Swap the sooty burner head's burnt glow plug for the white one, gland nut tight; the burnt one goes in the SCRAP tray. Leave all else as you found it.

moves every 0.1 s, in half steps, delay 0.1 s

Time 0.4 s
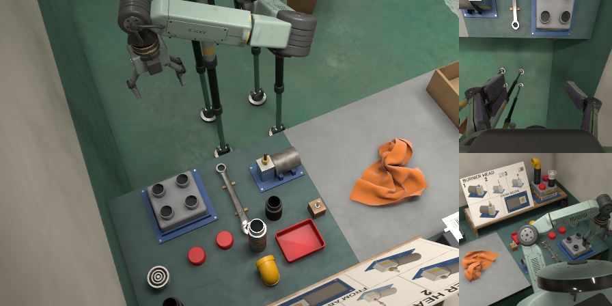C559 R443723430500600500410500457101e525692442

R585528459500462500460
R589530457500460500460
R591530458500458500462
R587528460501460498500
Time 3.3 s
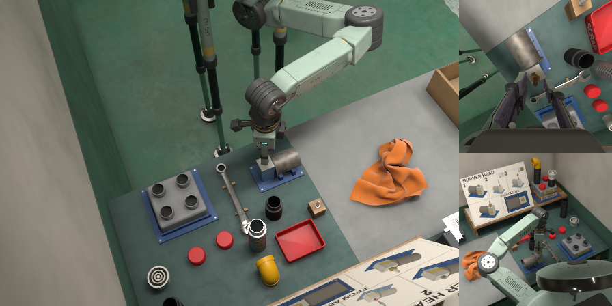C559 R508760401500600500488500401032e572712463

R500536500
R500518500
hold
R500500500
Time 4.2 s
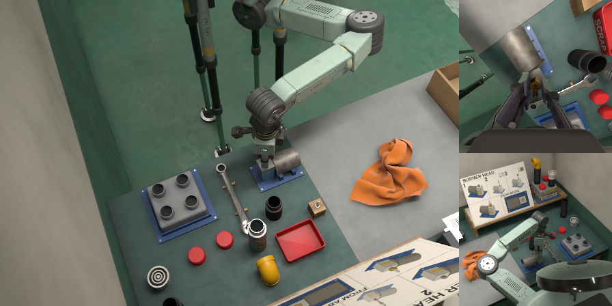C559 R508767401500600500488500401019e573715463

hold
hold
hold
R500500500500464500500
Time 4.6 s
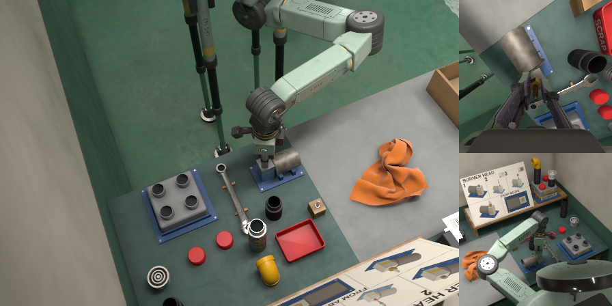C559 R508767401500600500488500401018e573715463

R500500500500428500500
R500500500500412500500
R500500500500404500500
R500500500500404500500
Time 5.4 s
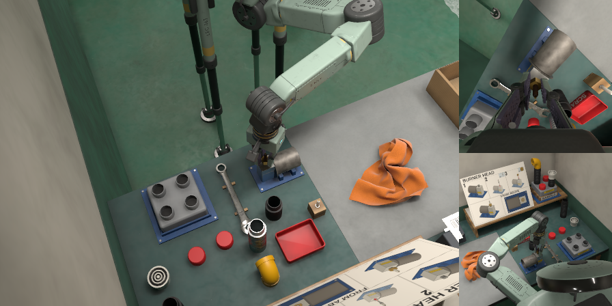C559 R508767401500600500592500460018e572708465

R500500500500402500500e502508497
R500500500500402500500
R500500500500402500500e498502499
R500500500500404500500e501510496
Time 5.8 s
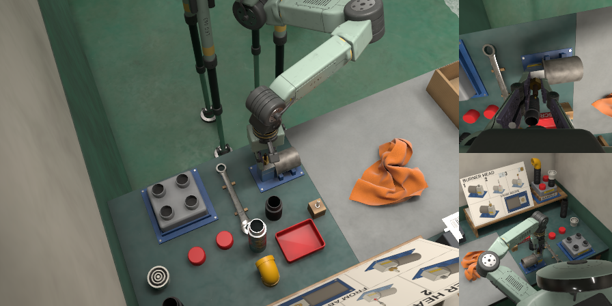C559 R508767401500600500594500533018e572707465

R501500498500402500500
R500500500500400500500e500504497
R500500500500402500500e501508498
R500500500500400500500
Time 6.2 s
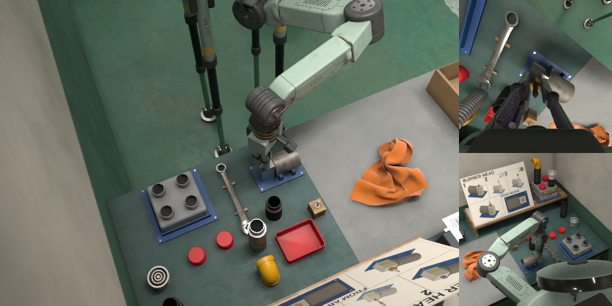C559 R508767401500600500547500588018e572708465

R500500500500404500500e499494502
R502500501502412501500e501510496
R502500501502430501500
R502500501500458500500
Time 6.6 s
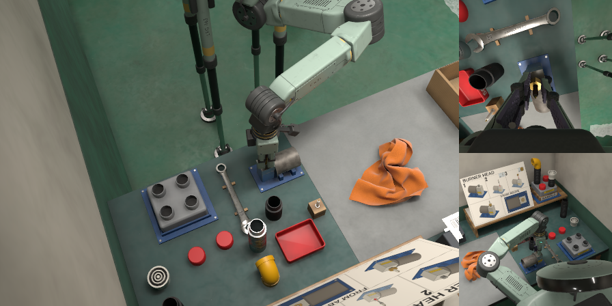C559 R508767401500600500487500599018e572708465

hold
hold
R500500500501500498510
R500500500501500498507
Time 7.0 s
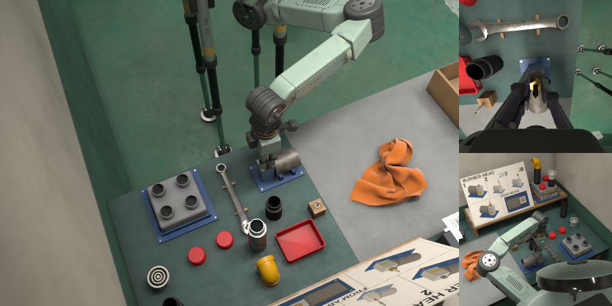C559 R508767401500600500469500595018e571706465

hold
hold
R500500500500508500500
R500500500500540500500
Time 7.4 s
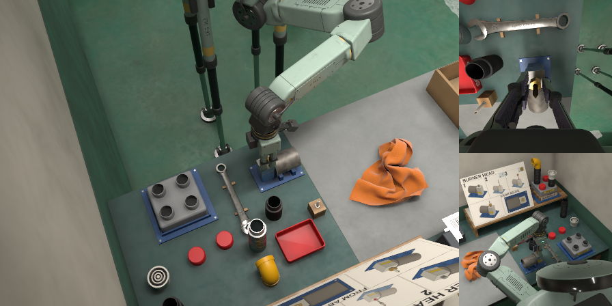C559 R508767401500600500469500595025e571706465

R500500500500576500500
R500500500500598500500e509536492
R500500500500606500500
R500500500500608500500
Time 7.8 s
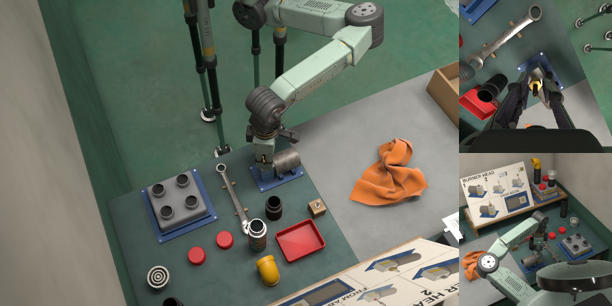C559 R508767401500600500528500596025e572711464

R500500500500608500500
R500500500500612500500
R500500500500610500500
R500500500500608500500
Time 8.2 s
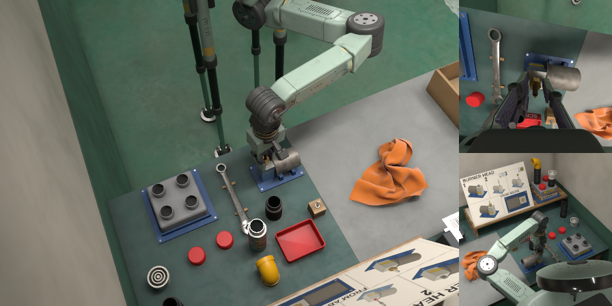C559 R508767401500600500590500544025e573717462

R500500500500610500500
R500500500500612500500e500500500
R500500500500610500500
R500500500500608500500
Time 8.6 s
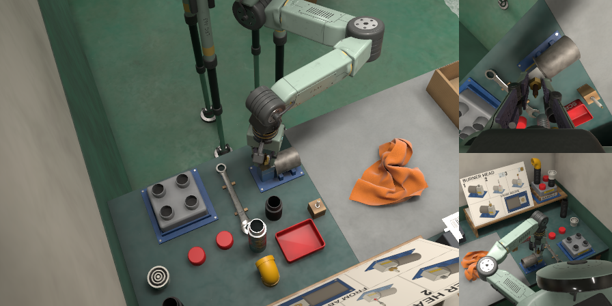C559 R508767401500600500593500463025e573720462

R500502500500608500500e500500500
R501500498500608500500e501484506
R500498500500610500500
R500500500500610500500e501510498
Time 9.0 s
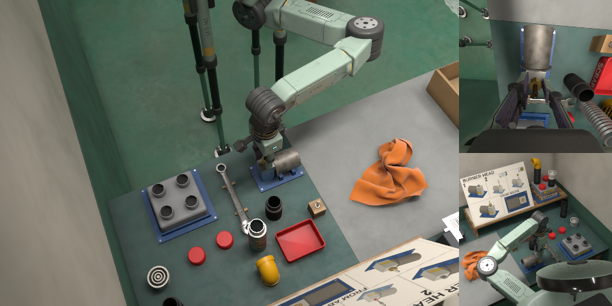C559 R508767401500600500536500407025e573720462

R500502500500608500500e500492503
R500500500500610500500
R500498500500612500500
R500502500500608500500e502502501
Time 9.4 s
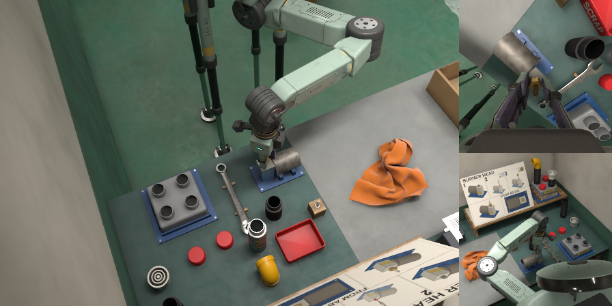C559 R508767401500600500454500411025e573720461

R500500500500608500500e501486506
R500498500500610500500
R500500500500606500500
R500502500500598500500e500492503
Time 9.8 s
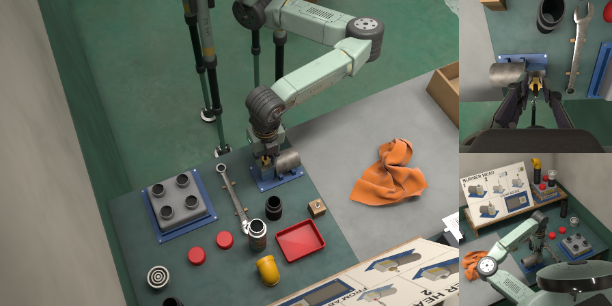C559 R508767401500600500404500473025e573720461

R500500500500580500500e499480504
R500498500500546500500
hold
hold
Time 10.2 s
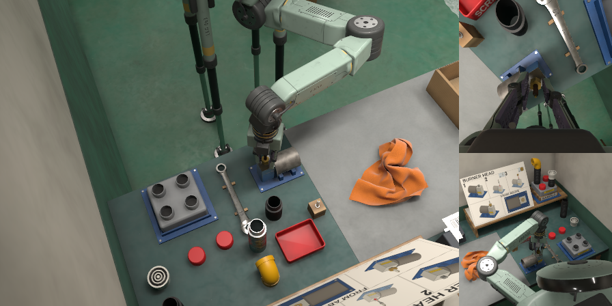C559 R508767401500600500402500520025e573719462

R500500500500500500474
hold
hold
hold
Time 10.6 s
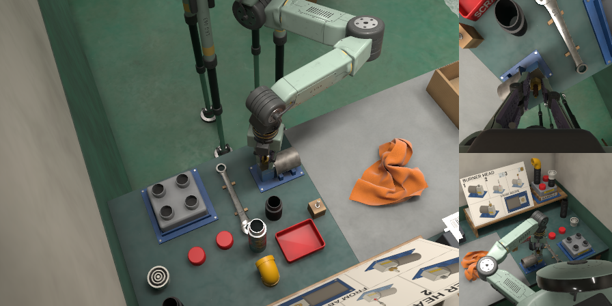C559 R508767401500600500402500521019e573720462

R502500501
hold
hold
hold
R500500500500460500500
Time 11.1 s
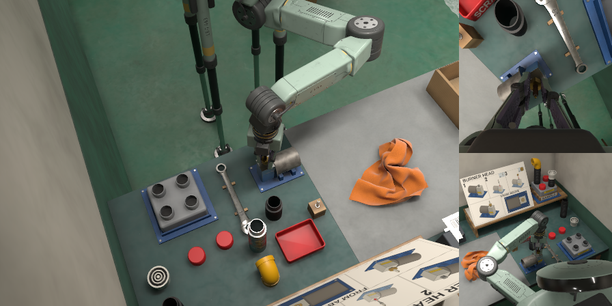C559 R508767401500600500402500521018e573720462

R502500501500420500500
R502500501500400500500
R502500501500394500500
R500500500500390500500
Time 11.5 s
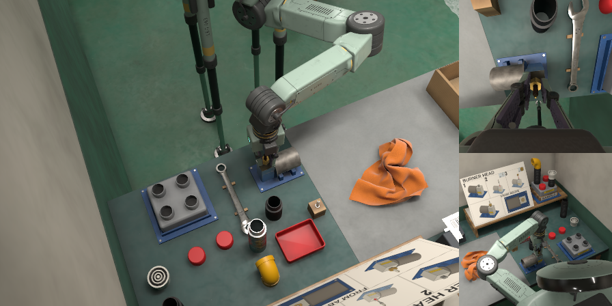C559 R508767401500600500407500463018e573716463

R500500500500392500500
R500500500500392500500
R500500500502388501500
R500500500502390501500e498488503
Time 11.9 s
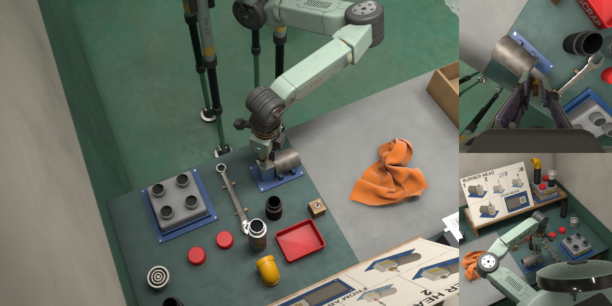C559 R508767401500600500465500406018e572710464

R500500500500390500500e499494502
R500500500500390500500e496490502
R500500500500390500500e498502499
R500500500500390500500
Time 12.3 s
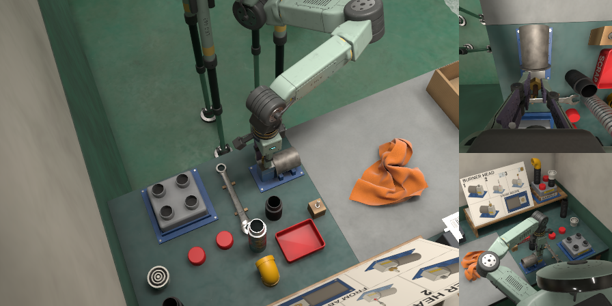C559 R508767401500600500546500411018e572707465

R500500500500390500500e498500499
R500500500500390500500e501508496
R500500500500390500500e498498499
R500500500500390500500e500502497
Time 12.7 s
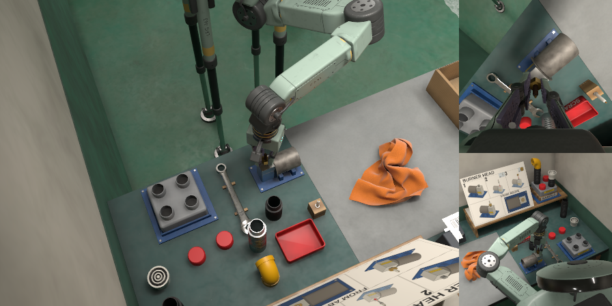C559 R508767401500600500596500474018e572708465

R501500498500388500500
R501500498502392501500e498498499
R501500498500392500500e501506498
R500500500500392500500e500502500
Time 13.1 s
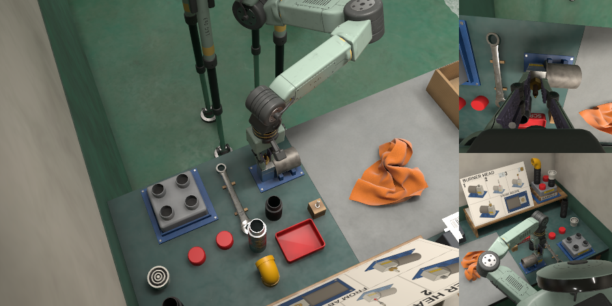C559 R508766401500600500589500546018e571707465

R500500500500390500500e501506498
R501500498500392500500
R501500498500392500500e495484504
R502500501500404500500e501506498
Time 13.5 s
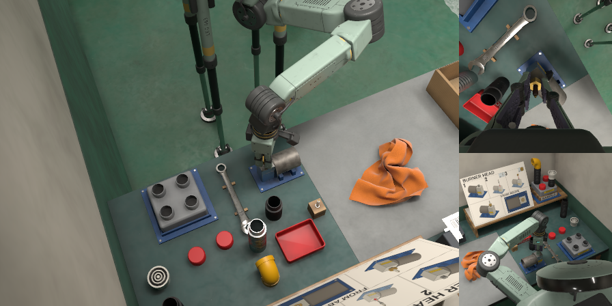C559 R508766401500600500517500598018e571707465

R502500501500418500500
R502500501500452500500
hold
hold
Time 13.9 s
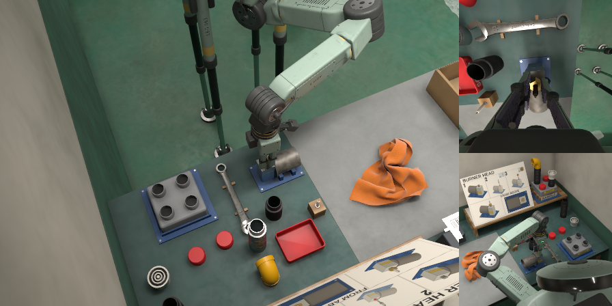C559 R508766401500600500470500595018e571706465

R502500501500500500510
R502500501500500500507
hold
hold
